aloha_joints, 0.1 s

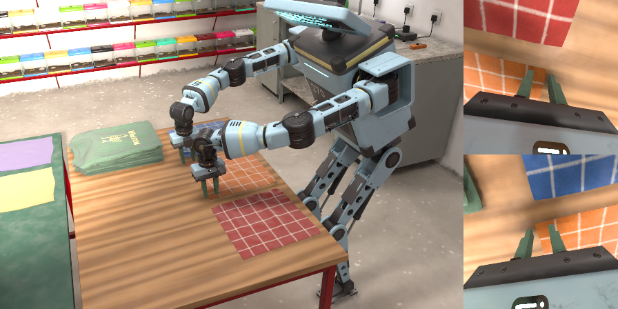R joints 106 7 -100 39 94 -78 -59, 645 -126 806, -5 0 -100, -100 -2 5, 31. L joints 102 9 -89 44 83 -82 -54, 637 124 805, -5 0 -100, 100 2 -5, 30. Torso joints 418. Base. Camera 1020 1329 1693, -31 -81 -50, -93 37 -2
[1.777, 0.159, -1.548, 0.769, 1.446, -1.432, -0.935, 0.27, 1.848, 0.116, -1.745, 0.678, 1.642, -1.362, -1.027, 0.29, 0.418, 0.000, 0.000, 0.000]

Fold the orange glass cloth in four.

[1.761, 0.153, -1.549, 0.750, 1.438, -1.417, -0.947, 0.27, 1.829, 0.103, -1.743, 0.649, 1.634, -1.350, -1.041, 0.29, 0.418, 0.000, 0.000, 0.000]
